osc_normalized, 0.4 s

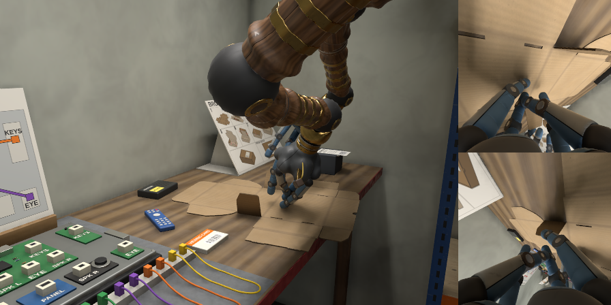R 785 -292 103, 44 54 -72, -77 64 1, 0, tips 0 29 159, 27 6 188, -1 38 190, -32 4 190. L 662 -136 38, 50 -8 -86, 14 99 -1, 0, tips 0 -25 162, 22 -5 187, -1 -34 190, -32 -4 189. Base. Camera 30 727 401, 68 -70 -22, -72 -70 1

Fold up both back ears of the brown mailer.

[-0.143, 0.354, -0.056, 0.000, -0.009, 0.398, 1.00, 0.000, 0.000, 0.000, 0.039, 0.005, 0.009, 0.000, 0.000, 0.000, 0.000, 0.000, 0.000, 0.001, 0.002, 0.000, 0.000, 0.000, 0.000, 1.00, 0.000, 0.000, 0.000, 0.026, 0.000, 0.000, 0.000, 0.000, 0.000, 0.000, 0.000, 0.000, 0.000, 0.000, 0.000]
